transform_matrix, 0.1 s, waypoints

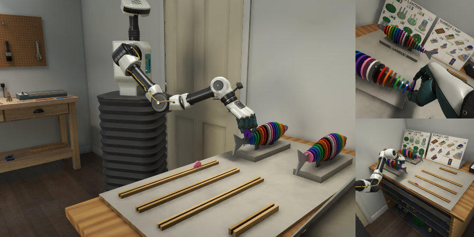R 647 -373 132, 14 16 -98, 80 -59 2, 20, tips 15 23 124, 15 71 125, 7 45 63, -10 43 56, -22 42 50. Base. Camera 653 -1526 439, -25 94 -22, 97 26 -1
matrix: 0.577 0.804 0.141 0.647 0.789 -0.594 0.157 -0.373 0.210 0.020 -0.977 0.132; gripper: 0.020; thumb: 0.015 0.023 0.124; index: 0.015 0.071 0.125; middle: 0.007 0.045 0.063; ring: -0.010 0.043 0.056; little: -0.022 0.042 0.050
base: 0.000 0.000 0.000

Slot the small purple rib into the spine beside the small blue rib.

matrix: 0.578 0.804 0.141 0.648 0.788 -0.595 0.158 -0.373 0.211 0.020 -0.977 0.128; gripper: 0.005; thumb: 0.015 0.032 0.122; index: 0.016 0.062 0.123; ring: -0.010 0.044 0.056; little: -0.021 0.042 0.050
base: 0.001 -0.001 0.000
